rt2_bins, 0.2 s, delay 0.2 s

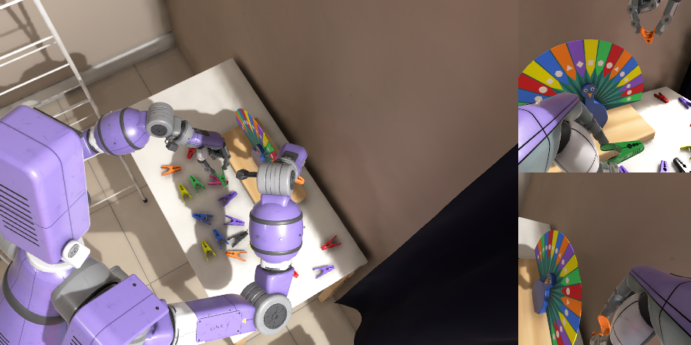R 590 -163 270, 5 -10 -99, 91 40 0, 12, tips 15 28 124, 15 65 125, 6 44 66, -10 41 59. L 512 13 137, -22 -48 -85, -92 40 1, 12, tips 15 -28 124, 15 -65 125, 6 -44 66, -10 -42 59. Base. Camera 163 -423 1462, 29 24 -93, 68 -73 3

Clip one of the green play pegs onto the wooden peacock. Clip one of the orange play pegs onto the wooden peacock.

0 139 162 144 154 134 96 255 129 130 127 128 126 127 128 128 127 128 129 127 158 160 137 133 125 134 255 129 127 128 128 129 128 128 128 128 128 128 128 128 128 128
